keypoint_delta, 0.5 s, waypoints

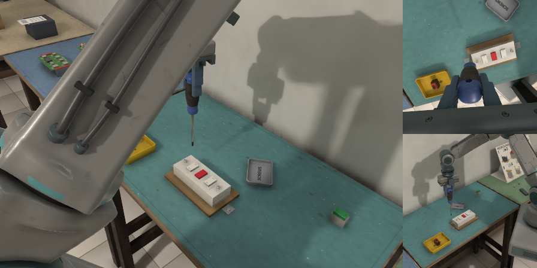R -13 349 628, 1 100 1, 48 0 -88, 31. Base. Camera 589, 1 61 79, 100 -2 0

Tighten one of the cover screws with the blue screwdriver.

R502506479494499486505499517 B500500500
